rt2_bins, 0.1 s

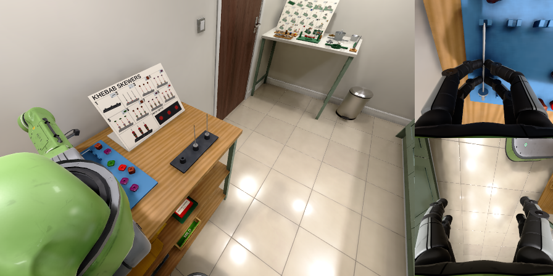R 369 -437 800, 0 0 -100, 0 100 0, 126, tips 18 -74 147, 18 74 147, -18 74 147, -18 -74 147. L 240 818 893, 2 12 -99, -12 -99 -12, 0, tips 18 7 147, 18 -9 146, -18 -8 147, -18 8 147. Base. Head 29 46. Camera 103 41 1546, 61 33 -72, 48 -88 0

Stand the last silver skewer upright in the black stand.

0 128 128 128 128 128 128 0 128 128 128 128 128 128 128 128 128 128 128 128 128 128 130 128 128 128 255 128 128 128 128 128 128 128 128 128 128 128 128 128 128 128 128 128
